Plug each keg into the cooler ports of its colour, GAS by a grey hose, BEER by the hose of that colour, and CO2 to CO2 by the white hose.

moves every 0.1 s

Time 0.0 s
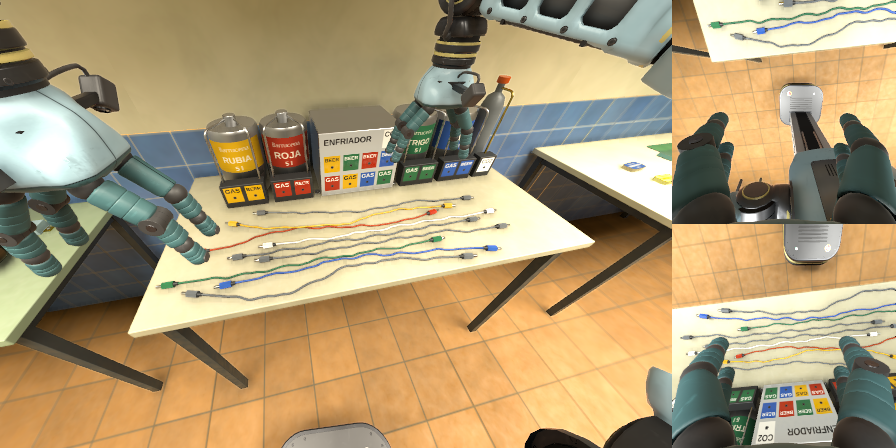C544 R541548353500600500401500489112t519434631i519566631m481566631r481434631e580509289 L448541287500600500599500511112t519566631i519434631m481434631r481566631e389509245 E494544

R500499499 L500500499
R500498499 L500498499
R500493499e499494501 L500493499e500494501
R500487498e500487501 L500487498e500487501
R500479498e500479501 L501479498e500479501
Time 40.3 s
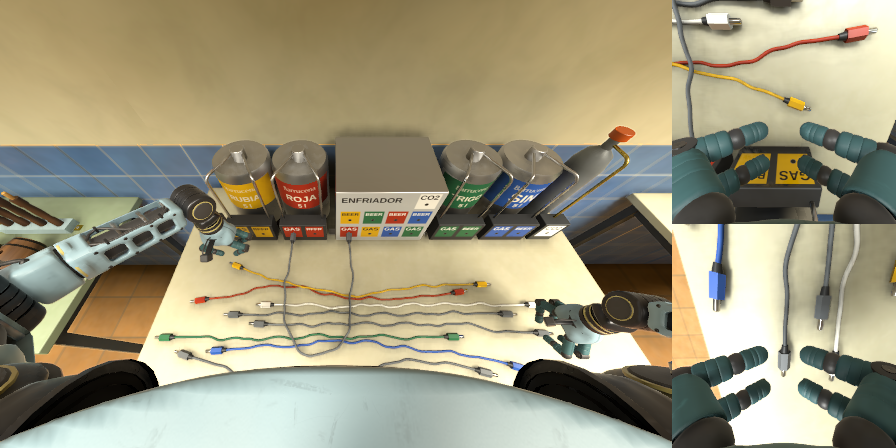C556 R639664276499600501501499600026t519479609i519521609m481521609r481479609e626543237 L420650328500600500400500500026t519521609i519479609m481479609r481521609e382575265 E500556

hold
R501500498
R499499499500500499500 L499500499
hold
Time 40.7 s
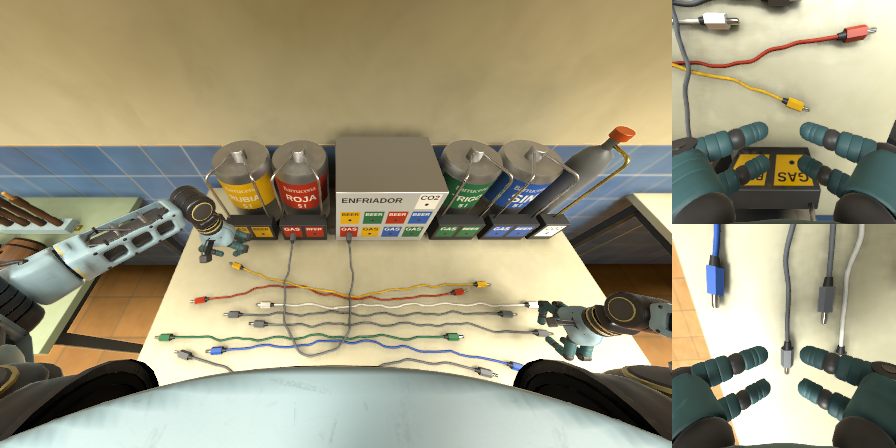C556 R640664276499600500504500600026t519479609i519521609m481521609r481479609e626544238 L420650328500600500400500500026t519521609i519479609m481479609r481521609e382575265 E500556

hold
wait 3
R499500499
R498500499
hold
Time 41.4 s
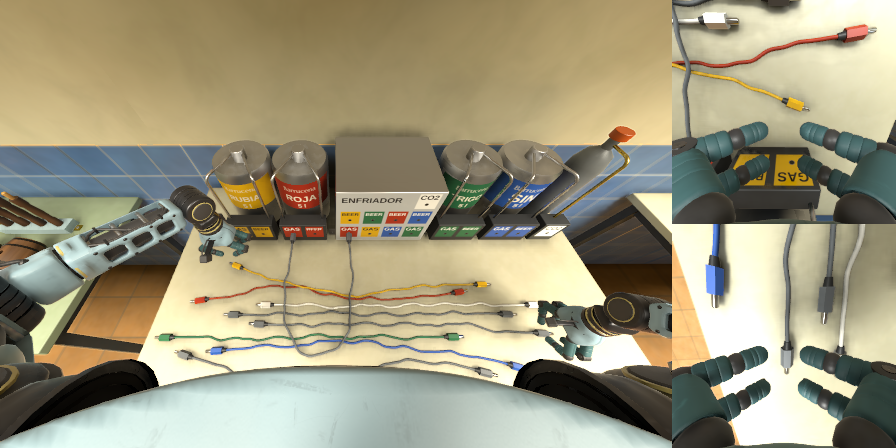C556 R640664276500600500503500600026t519479609i519521609m481521609r481479609e626544238 L420650328500600500400500500026t519521609i519479609m481479609r481521609e382575265 E500556

hold
hold
L499511499
L499524498
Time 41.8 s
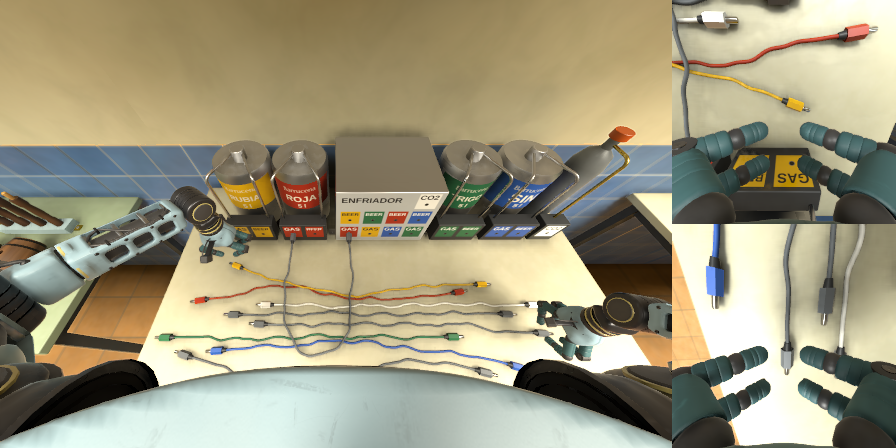C556 R640664276500600500503500600026t519479609i519521609m481521609r481479609e626544238 L420652328500600500400500500026t519521609i519479609m481479609r481521609e382575265 E500556

L499539498
L500548498500500500500
L500554498
L500553499
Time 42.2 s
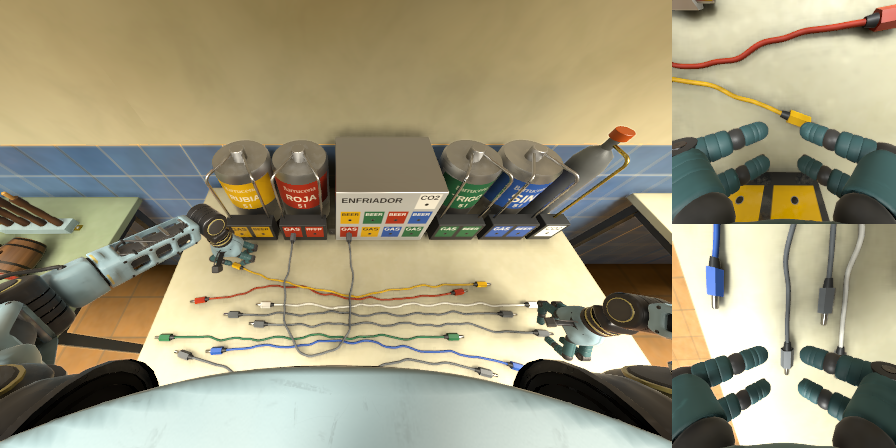C556 R640664276500600500503500600026t519479609i519521609m481521609r481479609e626544238 L420666328500600499400500500026t519521609i519479609m481479609r481521609e386582266 E500556

L499544499
L499532499
L499518498
hold
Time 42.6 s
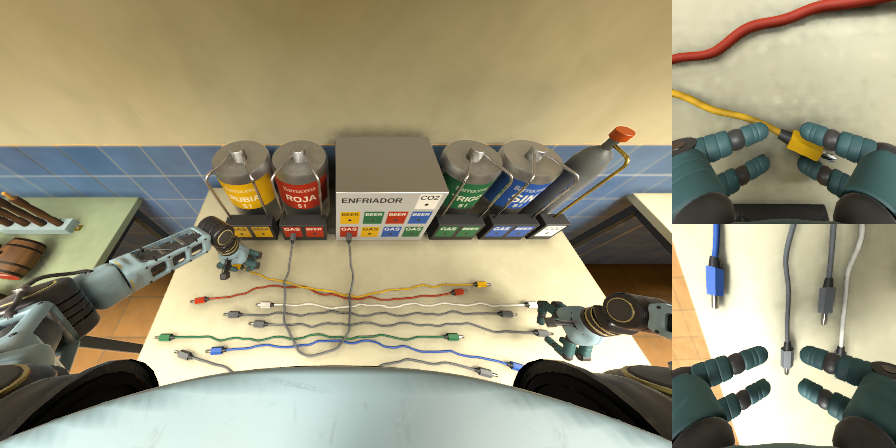C556 R640664276500600500503500600026t519479609i519521609m481521609r481479609e626544238 L420679328500600499400500500026t519521609i519479608m481479609r481521609e390587268 E500556

L499503499
hold
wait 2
L499502495i500499503
L499502490
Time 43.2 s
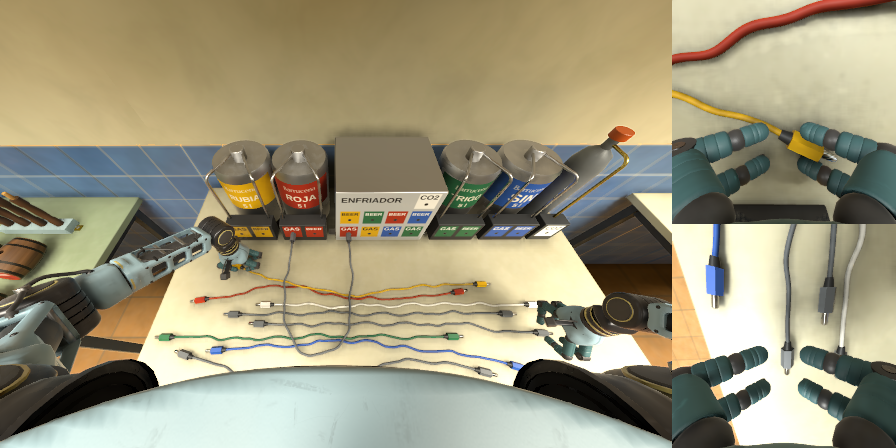C556 R640664276500600500503500600026t519479609i519521609m481521609r481479609e626544238 L420679328500600500400500499026t519521609i519479608m481479609r481521609e390587268 E500556

L499502483
L499502479
L498502480i500498504r500501500
L499502484
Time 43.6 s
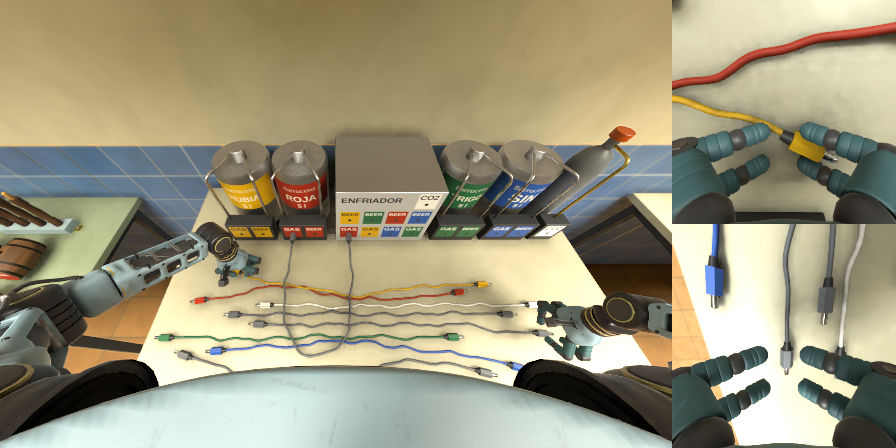C556 R640664276500600500503500600026t519479609i519521609m481521609r481479609e626544238 L420679323500600500400500500025t519521609i519480608m481479609r481521609e388586264 E500556

Li500497504
hold
Li500496504
hold
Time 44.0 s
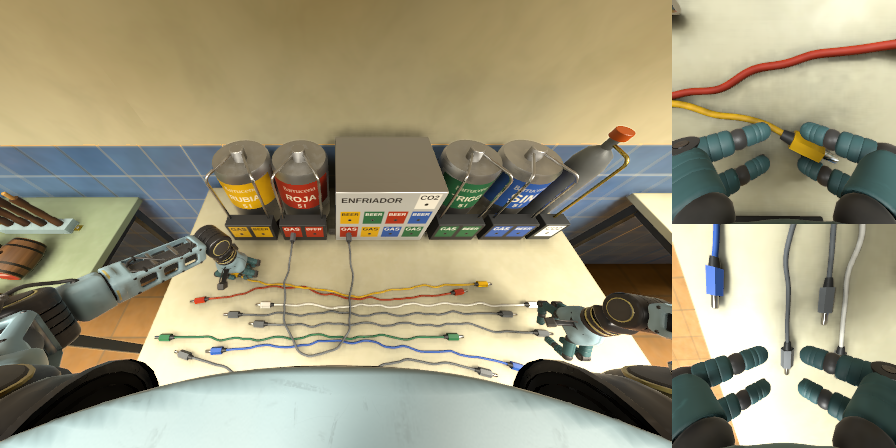C556 R640664276500600500503500600026t519479609i519521609m481521609r481479609e626544238 L420679321500600499400500499024t519521609i519481608m481479609r481521609e387586263 E500556

Li500495504
L499501497t500499499r500501501
L499493497i500494504
L500482496500499500500e493489499
L503468492500495500500
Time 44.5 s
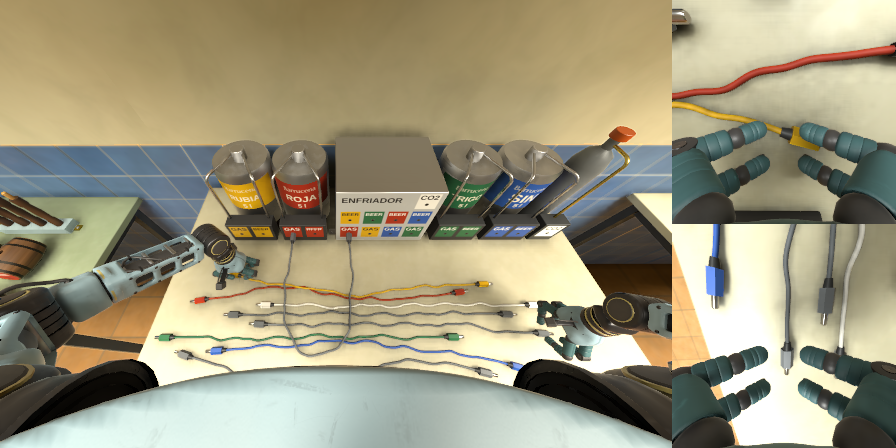C556 R640664276500600500503500600026t519479609i519521609m481521609r481479609e626544238 L420676320500600499400500499028t519521608i519476612m481479609r481522609e386584263 E500556

L508459487500489500500t500500501i500499500
L515463478500480500500i500502498r500499500
L520473472500473500500i500503497
L521484469500468500500
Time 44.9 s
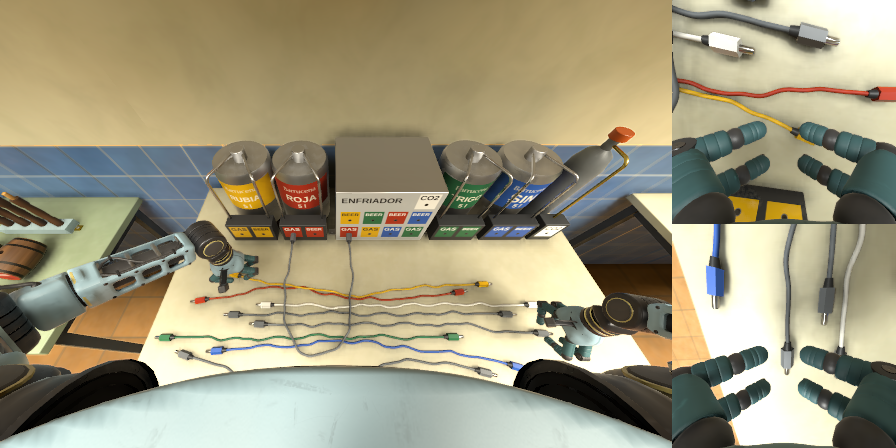C556 R640665276500600500503500600026t519479609i519521609m481521609r481479609e626544238 L425664313500600500403500475027t519521609i519477610m481479609r481521610e381579259 E500556

L520490470500466500500
L518493472499466500500
L518495474499466500500i500501500
L518496474499466500500
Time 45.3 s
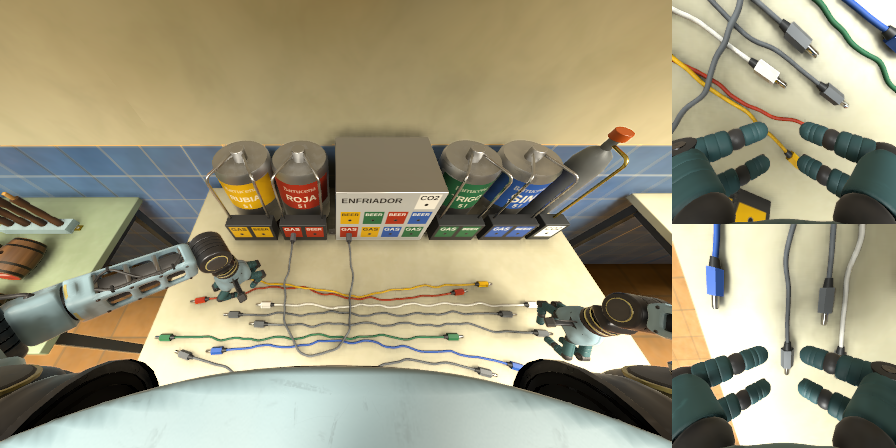C556 R640665276500600500503500600026t519479609i519521609m481521609r481479609e626544238 L432662304499600500421499439026t519521609i519478609m481479609r481521609e380579256 E500556

L518497474500466500500
L518496473500466500500
L518496473500466499500
L519497472500466499500
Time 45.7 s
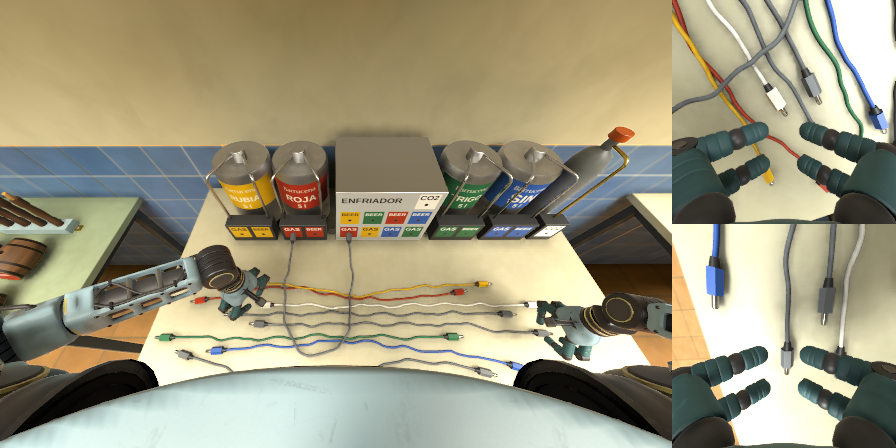C556 R640665276500600500503500600026t519479609i519521609m481521609r481479609e626544238 L438661295500600500452500412025t519521609i519479609m481479609r481521609e380580253 E500556

L519500471500467500500
L520504471500469500500
L519507472500473500500e505512495
L517510475500478500500
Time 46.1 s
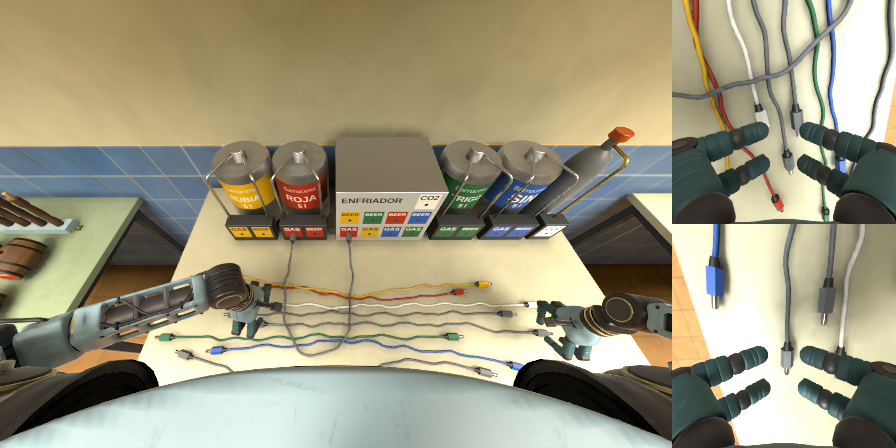C556 R640665276500600500503500600026t519479609i519521609m481521609r481479609e626544238 L444662287500600500483500402025t519521609i519479609m481479609r481521609e381584251 E500556

L513511480500485500500
L508508487500491500500
hold
hold
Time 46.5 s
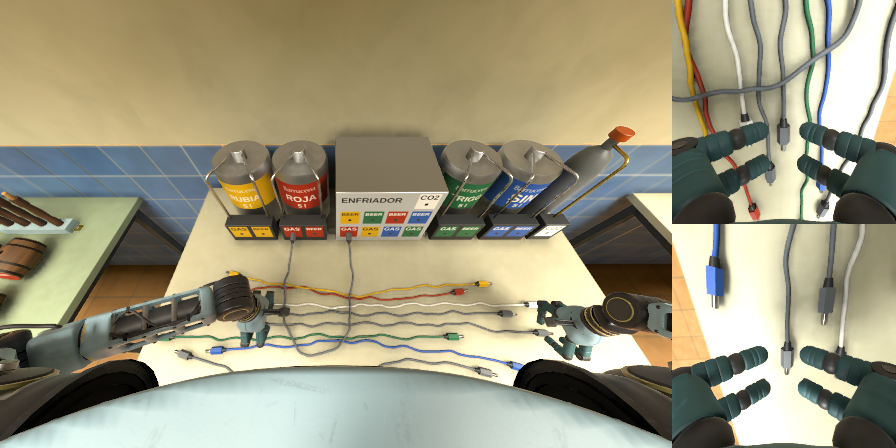C556 R640664276500600500503500600026t519479609i519521609m481521609r481479609e626544238 L448664282499600500497500400025t519521609i519479609m481479609r481521609e383587250 E500556

L499500499
hold
R499500499 L499502499
R499508500500501500500 L499509498500499499500
R498518502500502500500 L500519497500498499500
R498529503 L500530497500497499500
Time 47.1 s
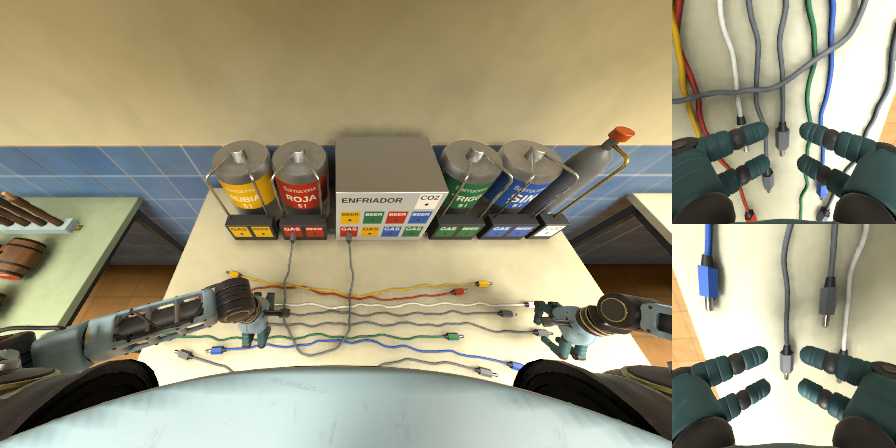C556 R640668276500600500505500600026t519479609i519521609m481521609r481479609e626546239 L448668281500600499498499400025t519521609i519479609m481479609r481521609e383588249 E500556

R498536503500502500500 L501537497501496500500
R498533501 L500534498501497500500
R498525500 L500525498501499500500
R499516499 L500514500500503499500
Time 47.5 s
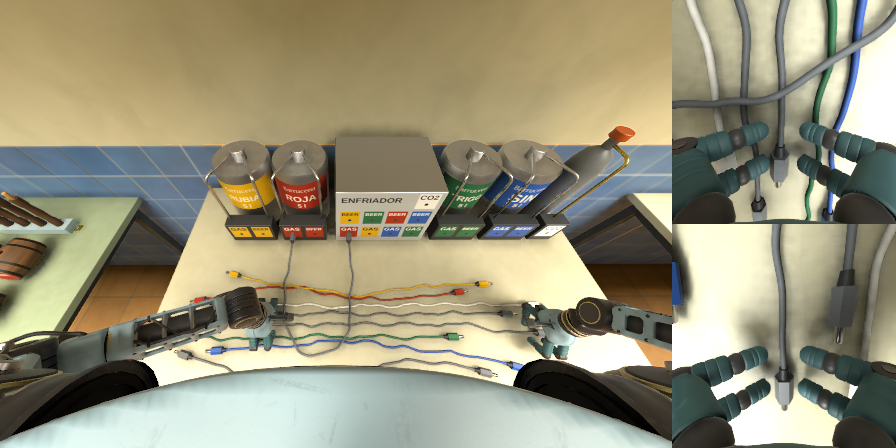C556 R639679277499600500506500600026t519479609i519521609m481521609r481479609e625556242 L449679281500600500501500400025t519521609i519479609m481479609r481521609e387592248 E500556

R499510499 L499506501500505499500
L499504501500505500500
L499505500
L500505500r500501500
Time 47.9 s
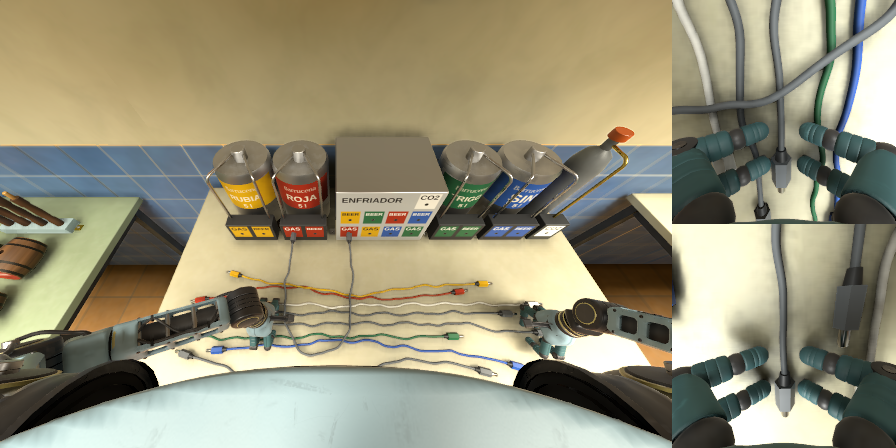C556 R639680278500600500506500600026t519479609i519521609m481521608r481479609e626558244 L449680282500600500496500400025t519520609i519479609m481480608r481520609e388593249 E500556

R499503500 Lt500501500
Ri500500501r500499501
Lm500499502
Rm500500501 Lm500498503
Rt500504501i500495501m500496501r500504501 Lt500496501i500504501m500503502r500496501
hold
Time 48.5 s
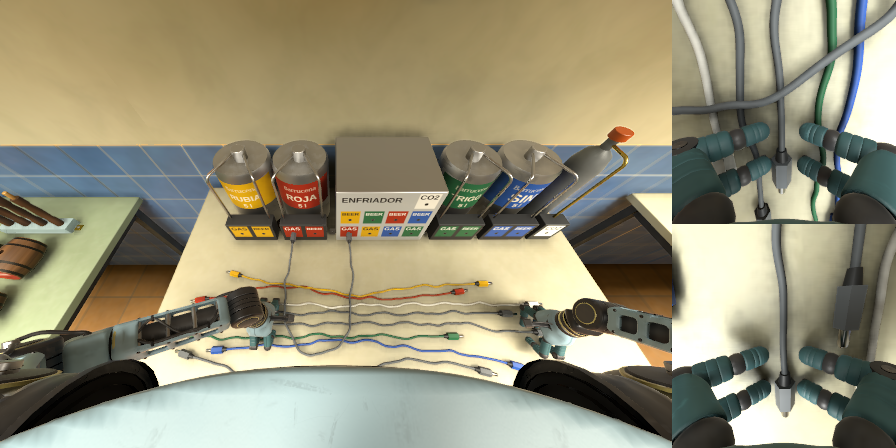C556 R639680278500600500506500600022t519481609i519519609m481520609r481481609e626558244 L449680282500600500496500400022t519519608i519481608m481481608r481520608e388593249 E500556

Rt500505501m500496501r500504501 Lt500496501i500504501m500504501
Rt500505500i500495500m500496500r500505500 Lt500496501i500504501m500504501r500496501
Rt500505500i500495500m500495500r500505500 Lt500496501i500504501m500504501r500496501
Rt500505500m500501500r500499500 Lt500496501i500504501m500499501r500501501
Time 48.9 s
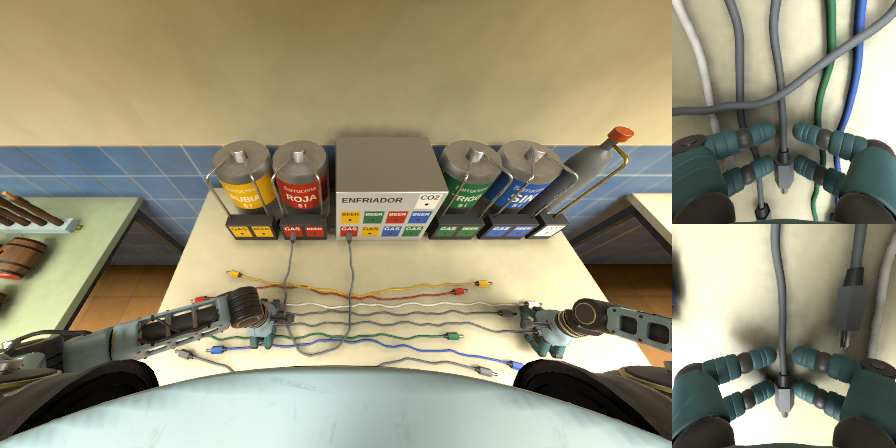C556 R639680278500600500506500600010t519487609i519514609m481516608r481484609e626558243 L449680282500600500496500400012t519514609i519486609m481484609r481516609e388593249 E500556

Rt500505501i500496501 Lt500496501i500504501
Rt500504501i500496501 Lt500495500i500505500
Rt500504501i500496501m500501501r500499501 Lt500496501
Rt500504501i500496501 Lt500496501i500504501
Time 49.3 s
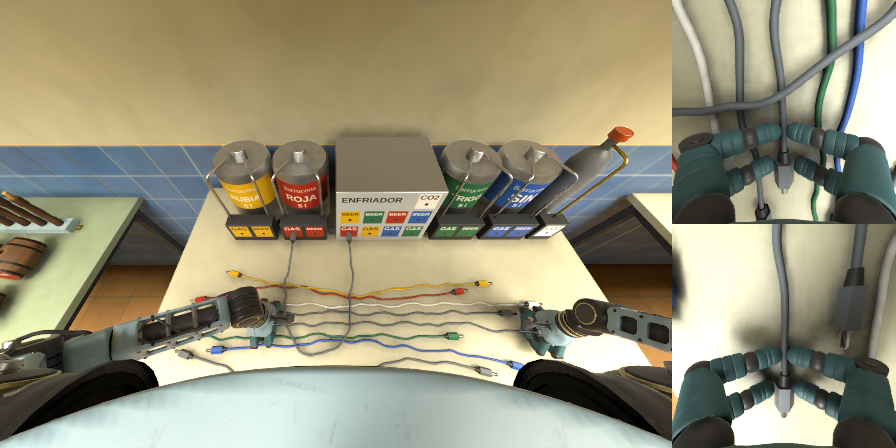C556 R639680277499600500506500600003t519491609i519510609m481518608r481483608e626558244 L449680282500600500496500400004t519509608i519490608m481484608r481517608e388593249 E500556

Rt500505500i500495500 Lt500496501i500504501
Rt500501499i500498499m500498500r500502500 L499504500500500500500t500496501
Rt500504497i500494496m500494497r500506497 Lt500498499i500503498m500503499r500497499
R500504501500500499500t500506495i500490493m500490494r500510494 Lt500496496i500507495m500508496r500492496
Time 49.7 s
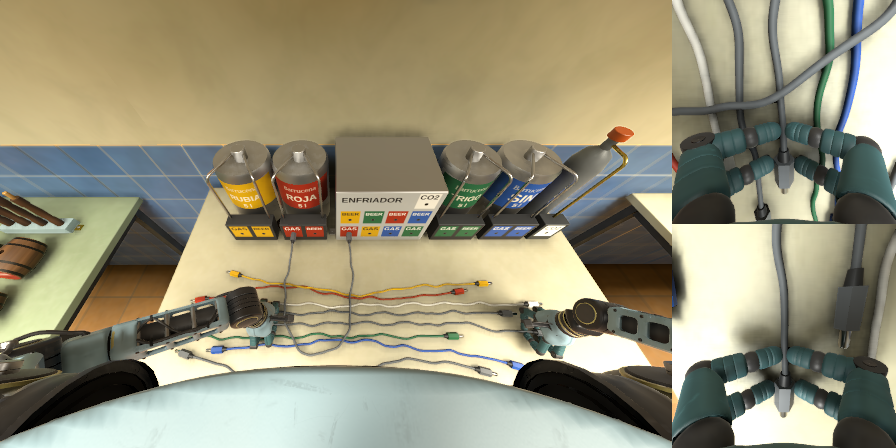C556 R639680278499600500506500600002t519492609i519510609m481517608r481484608e625558244 L449680282501600500496500400002t519508609i519490609m481483608r481517608e388593249 E500556

Ri500490493m500490494 Lt500494495i500510493m500511494r500489494
hold
Rm500491495r500508495 Lr500491495
hold
Lm500508495
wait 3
R500500500 L500502500
R498492500 L501496500
